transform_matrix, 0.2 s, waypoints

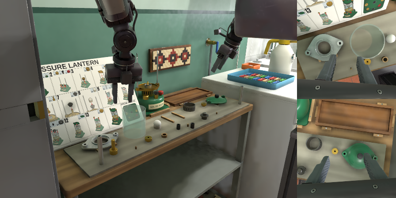R 397 -240 194, 41 9 -91, 22 -98 0, 67. L 391 311 167, 21 -6 -98, -37 -93 -2, 40. Base. Camera -243 740 433, 72 -61 -33, -65 -76 0
right matrix: 0.885 0.221 0.409 0.397 0.200 -0.975 0.094 -0.240 0.420 -0.001 -0.908 0.194; gripper: 0.067
left matrix: 0.905 -0.370 0.210 0.391 -0.365 -0.929 -0.061 0.311 0.217 -0.021 -0.976 0.167; gripper: 0.040
base: 0.000 0.000 0.000

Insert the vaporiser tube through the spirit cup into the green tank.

right matrix: 0.885 0.221 0.409 0.397 0.199 -0.975 0.094 -0.240 0.420 -0.002 -0.908 0.194
left matrix: 0.891 -0.439 0.113 0.361 -0.437 -0.898 -0.047 0.360 0.122 -0.008 -0.992 0.153
